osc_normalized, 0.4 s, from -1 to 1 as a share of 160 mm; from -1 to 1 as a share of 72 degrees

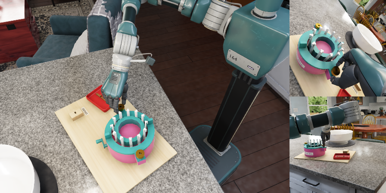R 551 -163 108, 2 6 -100, 88 47 5, 19, tips 16 23 125, 15 71 126, 6 44 74, -10 40 66, -22 39 59. Base. Camera 785 282 721, -41 -52 -75, -78 62 -1

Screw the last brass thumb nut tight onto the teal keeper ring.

[0.000, -0.002, 0.000, 0.000, 0.000, -0.004, 0.74, -0.001, 0.031, 0.000, 0.000, -0.021, 0.000, 0.000, 0.000, 0.000, 0.000, 0.000, 0.000, 0.000, 0.000, 0.000, 0.000, 0.000, 0.000]
